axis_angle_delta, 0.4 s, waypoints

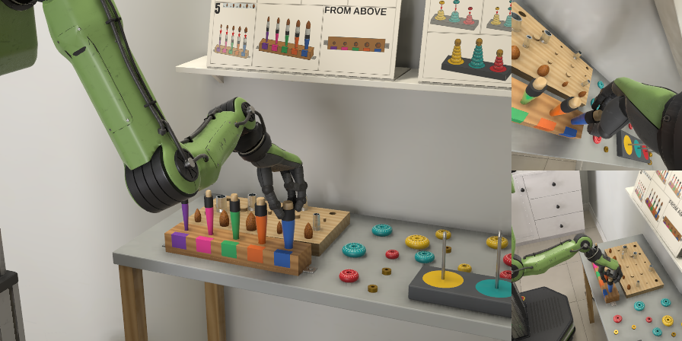R 429 -367 124, -7 -27 -96, 97 -25 0, 30, tips 15 25 124, 24 70 125, 6 69 125, -10 42 57. Base. Camera -969 -985 707, 85 42 -31, 43 -90 -3

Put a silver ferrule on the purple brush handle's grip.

position: 2.0 2.5 3.9; rotation: 0.82 -0.32 -0.47 1.9; gripper: 2.4; thumb: 0.0 0.4 0.0; index: 0.0 -0.3 0.0; middle: 0.0 -0.3 0.0; ring: 0.0 -0.2 0.9
base: 0.0 0.0 0.0
